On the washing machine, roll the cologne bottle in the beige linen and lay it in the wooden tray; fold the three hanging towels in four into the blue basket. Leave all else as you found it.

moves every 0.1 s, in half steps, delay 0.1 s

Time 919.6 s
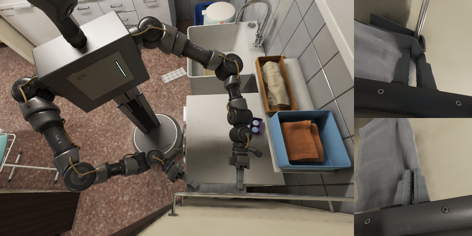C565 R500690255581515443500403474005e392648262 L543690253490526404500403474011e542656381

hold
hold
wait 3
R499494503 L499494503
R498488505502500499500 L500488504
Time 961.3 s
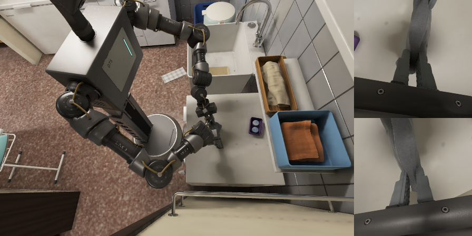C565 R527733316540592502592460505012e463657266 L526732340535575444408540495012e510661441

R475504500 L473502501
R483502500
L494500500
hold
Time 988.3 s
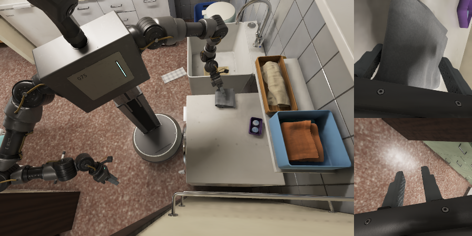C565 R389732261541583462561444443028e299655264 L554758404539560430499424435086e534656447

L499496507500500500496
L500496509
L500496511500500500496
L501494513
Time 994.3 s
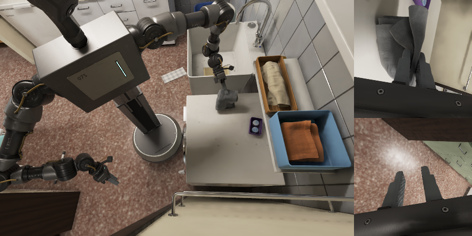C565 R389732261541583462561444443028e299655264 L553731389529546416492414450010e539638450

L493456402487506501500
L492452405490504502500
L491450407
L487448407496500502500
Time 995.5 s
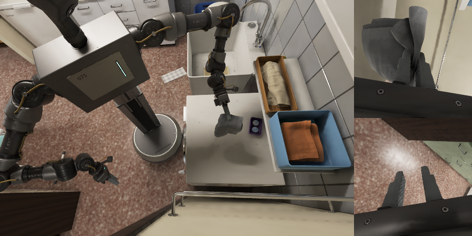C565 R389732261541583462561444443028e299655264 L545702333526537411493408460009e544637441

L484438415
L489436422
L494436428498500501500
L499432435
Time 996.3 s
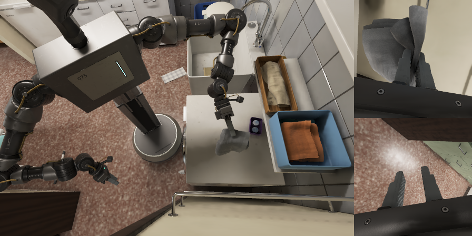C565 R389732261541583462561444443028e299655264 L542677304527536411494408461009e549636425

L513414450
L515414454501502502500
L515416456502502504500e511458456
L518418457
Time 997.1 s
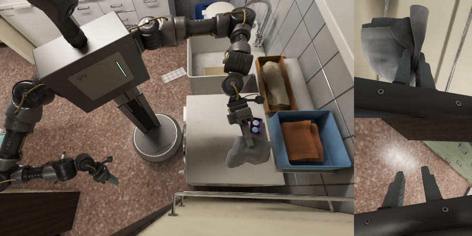C565 R389732261541583462561444443028e299655264 L548645286524538411495409459009e553623408

L527452457
L532460455500498500500
L539466454502496499500
L550468456501494497500
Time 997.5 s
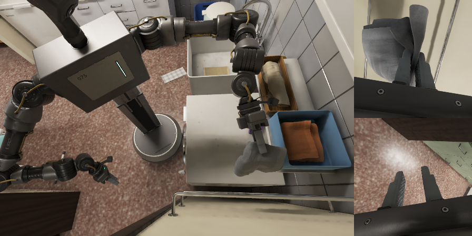C565 R389732261541583462561444443028e299655264 L554636278523539411496409459009e553619400

L559470456501492497500
L569472458499490498500
L572476461499490498500
L572484466501490497500e492484458
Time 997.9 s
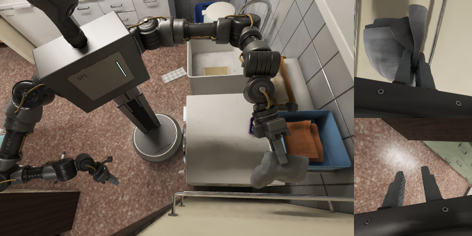C565 R389732261541583462561444443028e299655264 L564630269528540413497410457009e552616390

L570488471501490497500e492482462
L573494476501490497500
L572500481502492499500
L576506484502494499500
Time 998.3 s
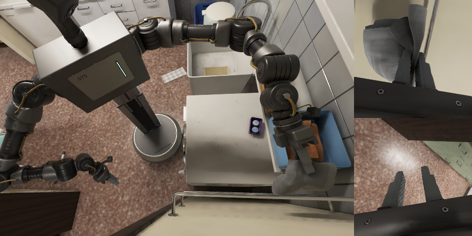C565 R389732261541583462561444443028e299655264 L579627263534540415498410456009e550614383

L579508485502494499500
L577512485502494499500
L571514488502494499500
L558514492
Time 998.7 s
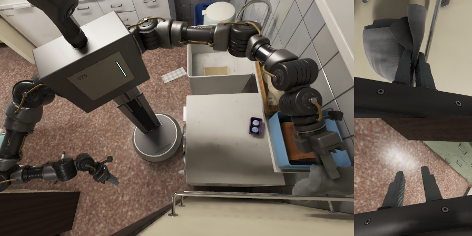C565 R389732261541583462561444443028e299655264 L593629259537542417499411455009e548613375

L542516496502496499500
L528520499
L519526503
L511534506
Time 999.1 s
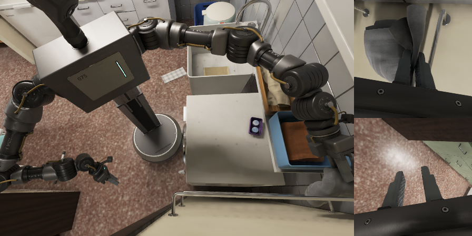C565 R389732261541583462561444443028e299655264 L603632258539542418499411454009e545613369

L510538507
L508538507
L507534510
L505524515503500501500
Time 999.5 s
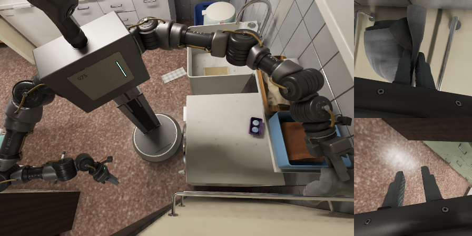C565 R389732261541583462561444443028e299655264 L605639259539542418499411454009e546616370

L503518523509500500500
L503514531515500500500
L502512539520500500500
L502514543520498500500
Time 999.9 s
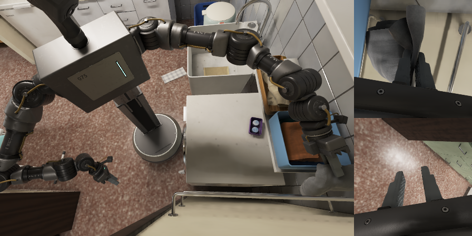C565 R389732261541583462561444443028e299655264 L606643263539546420499414449009e547617372

L501512541520500500500
L501510528513500501500
L501504513
hold
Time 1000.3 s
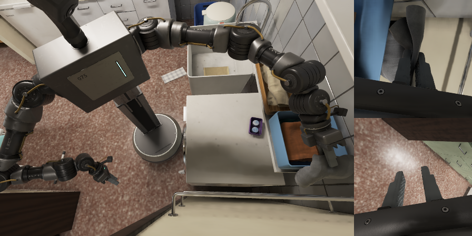C565 R389732261541583462561444443028e299655264 L606646270539555426498420440009e548614375

hold
hold
hold
hold
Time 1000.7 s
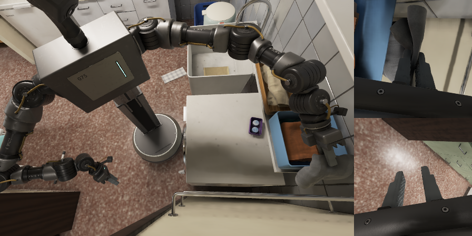C565 R389732261541583462561444443028e299655264 L606646271539555427499421439009e548614375

hold
hold
hold
hold
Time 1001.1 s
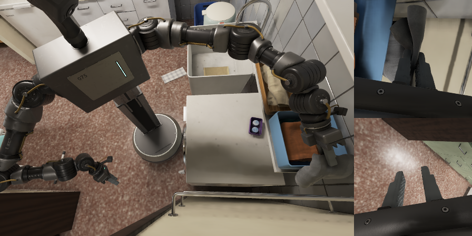C565 R389732261541583462561444443028e299655264 L606646271539555427499421439009e548614375

hold
hold
hold
hold
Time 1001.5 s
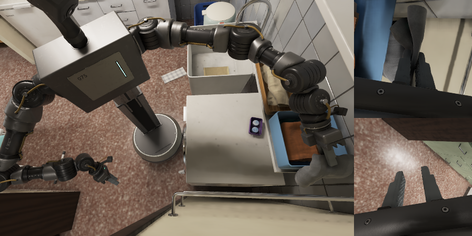C565 R389732261541583462561444443028e299655264 L606646271539555427499421439009e548614375

hold
hold
L500506515504500500500
L500514529509500500500
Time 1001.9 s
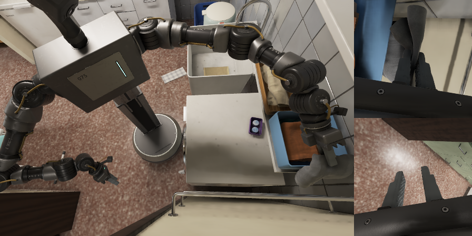C565 R389732261541583462561444443028e299655264 L606646271539555427499421439009e548614375

L500518539511500500500
L500518539511500500500
L501520541509500500500
L501520541511500500500
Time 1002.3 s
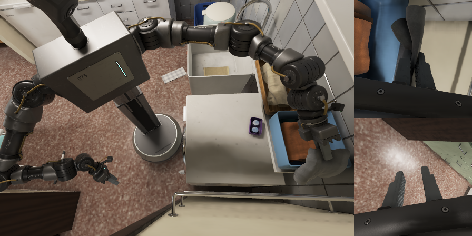C565 R389732261541583462561444443028e299655264 L606649277539559430498424435009e549615379

L499520542512500501500
L500516544513500501500
L500516544515500500500
L501516546515500500500
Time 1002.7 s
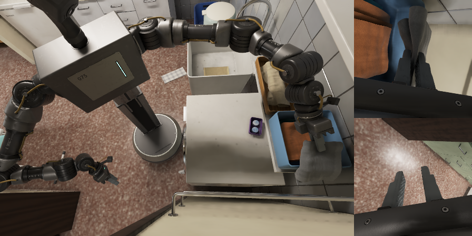C565 R389732261541583462561444443028e299655264 L606653285539564434499429430009e551615385

L500516544518500501500
L502514543518500501500
L499510538515500500500e500484511
L500508535515500500500
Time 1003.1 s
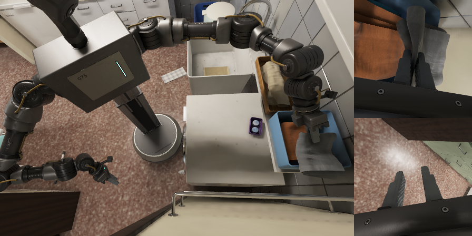C565 R389732261541583462561444443028e299655264 L606656293539571441498437423009e551613388

L500506535515500500500
L499504533515500500500
L499506533513500501500
L500506529513500501500
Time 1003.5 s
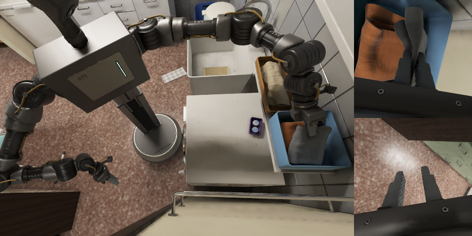C565 R389732261541583462561444443028e299655264 L607657300540576448498444417009e551611390

L501506526515498500500
L500506520515498500500
L499504513
L500502504504500500500
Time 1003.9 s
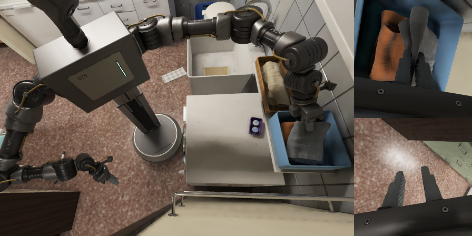C565 R389732261541583462561444443028e299655264 L607658305540580455499452412009e551609389

hold
hold
hold
L498500501502500499500
L499504503506500499500
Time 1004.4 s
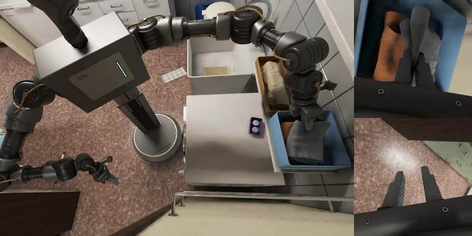C565 R389732261541583462561444443028e299655264 L607659305540581456499453412009e551609389

L498512505511500500500
L500520509515500500500
L499526513520500500500
L499524513520500500500
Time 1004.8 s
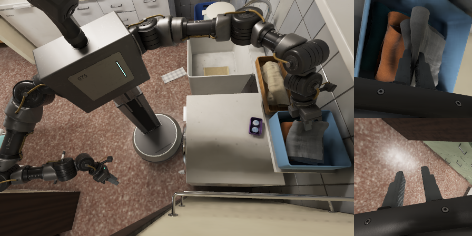C565 R389732261541583462561444443028e299655264 L607661306540583461498458409009e550609386

L500518511515500500500
hold
L500504504504500500500
hold
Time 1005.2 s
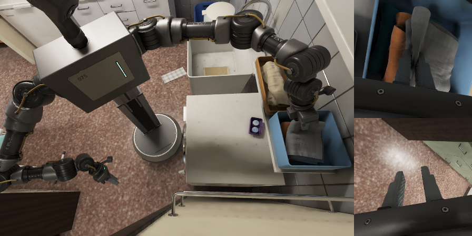C565 R389732261541583462561444443028e299655264 L607665308540586469498467406009e549608382

hold
hold
L499500503500500500506
L499500503500500500521
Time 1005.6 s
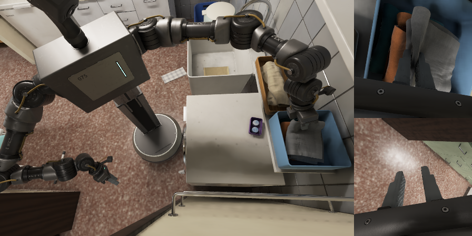C565 R389732261541583462561444443028e299655264 L607665308540586470498468405009e549608382

L500500504
L500498504500500500517
L500496504
L500492504
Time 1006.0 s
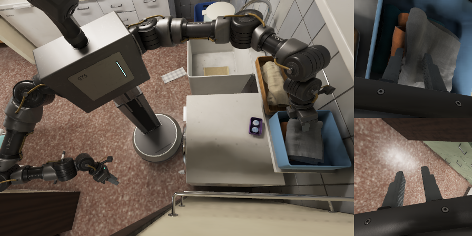C565 R389732261541583462561444443028e299655264 L607665309540586469498467405031e549608383

L499490507497500499500
L499486507496500500500
L500480509
L500476509496500500503
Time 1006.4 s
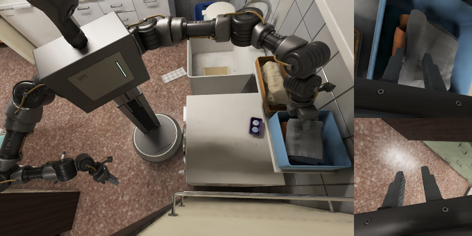C565 R389732261541583462561444443028e299655264 L607663310540586468498466406031e550608385

L497472508494500501500
L494470507492500501500
L494466505492500501500
L494468505493500499503
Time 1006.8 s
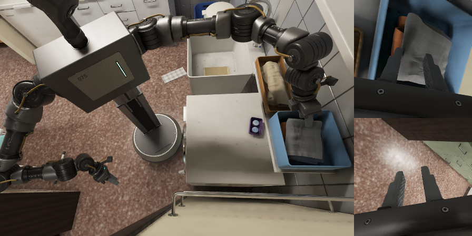C565 R389732261541583462561444443028e299655264 L606657312540584464498462408034e550607389

L493470499493500499500
L490470493492500501504
L487470486490500502500
L484472483490500502504
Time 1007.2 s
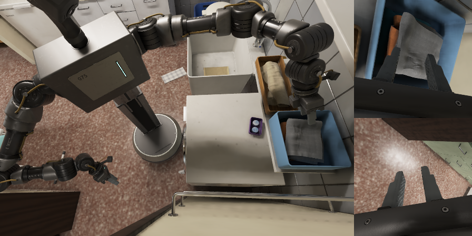C565 R389732261541583462561444443028e299655264 L605651311540583460498457410041e551605392

L481474482490500502500
L482476484492502501504
L487482486494502501500
L491490491496500500500
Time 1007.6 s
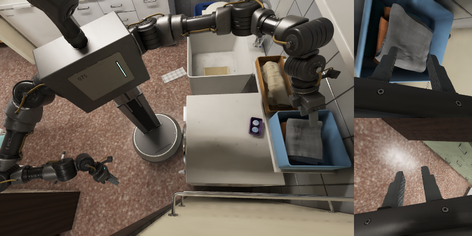C565 R389732261541583462561444443028e299655264 L601646308539580455498452412049e551604393

L495494494496500502500
hold
hold
hold
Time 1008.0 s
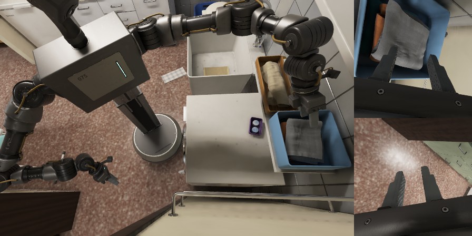C565 R389732261541583462561444443028e299655264 L600645307538580453498450413049e551604393

L499500503498498496506
L501500506495496494512
L502498514491494491500
L503498523488492488506
L505496526486490484500
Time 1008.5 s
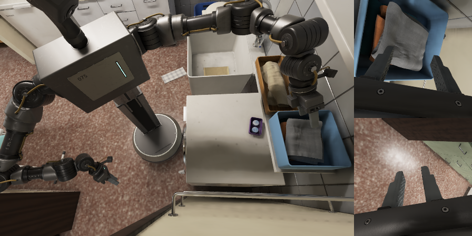C565 R389732261541583462561444443028e299655264 L601645308542577452499448415061e551606396

L506498528486488484506
L504496524486488484500
L501496522487490486506
L501498517488492488500
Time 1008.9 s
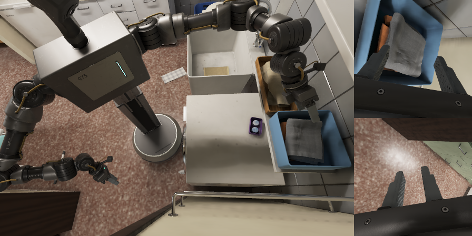C565 R389732262541583462561444443028e299655264 L602645313553568449499440420073e552610407

L501498513492494493500
L501498506496496495500
hold
hold
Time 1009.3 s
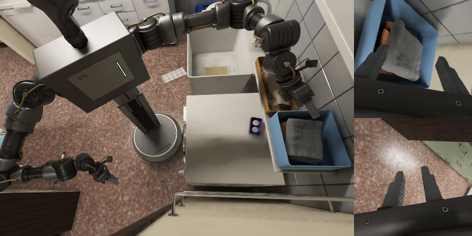C565 R389732261541583462561444443028e299655264 L602644316559561448499436423079e552612412

L500500500
hold
R500500500500500500508 L497500499498502501503
L491498495
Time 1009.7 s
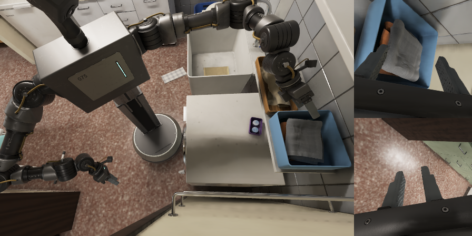C565 R389732261541583462561444443028e299655264 L602644316560561448499436423079e552612412

R500500500500500500511 L481494491497502503503e498488501
L467490484495504504500e499486498
R500500500500500500508 L453488479493506508503e500494500
L445488474491508509500e501500497
